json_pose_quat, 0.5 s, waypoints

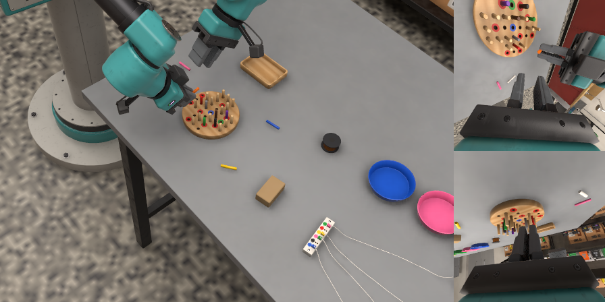R 729 -38 73, 1 62 -78, -99 12 8, 5. L 689 30 120, 1 -58 -82, 0 -82 58, 20. Camera 1395 -447 990, -45 36 -82, 57 82 5
{"right": {"position": [0.729, -0.038, 0.073], "rotation": [0.221, -0.616, 0.715, 0.246], "gripper": 0.005}, "left": {"position": [0.689, 0.030, 0.120], "rotation": [0.303, 0.953, -0.001, 0.003], "gripper": 0.020}}

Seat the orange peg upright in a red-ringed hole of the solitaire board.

{"right": {"position": [0.679, -0.017, 0.072], "rotation": [0.324, -0.628, 0.629, 0.325], "gripper": 0.000}, "left": {"rotation": [0.303, 0.953, 0.001, 0.003]}}
